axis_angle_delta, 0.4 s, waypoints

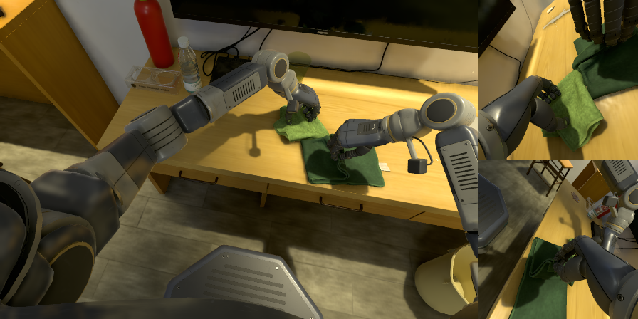R 468 -186 561, 6 -1 -100, 11 99 0, 0, tips 15 47 121, 20 60 126, 4 57 125, -12 52 122, -28 55 109. L 607 -75 521, 0 -1 -100, -42 91 -1, 51, tips 15 -15 125, 21 -81 126, 4 -80 125, -12 -75 122, -27 -77 109. Camera 98 12 1104, 49 10 -87, 20 -98 0

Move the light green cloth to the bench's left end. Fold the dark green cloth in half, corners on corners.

right position: -0.6 7.5 0.9; rotation: -0.10 -0.95 0.28 5.4; thumb: 0.4 2.0 -1.0; index: -0.1 -2.0 -0.8; middle: 0.1 -0.7 -0.3; ring: 0.0 0.1 0.0; little: 0.0 0.0 0.0
left position: -0.6 6.3 -0.4; rotation: 0.70 0.66 -0.27 0.3; gripper: 5.0; thumb: 0.0 0.1 0.0; index: 0.0 0.2 0.0; middle: 0.0 0.1 0.0; ring: 0.0 0.1 0.0; little: 0.0 0.0 0.0
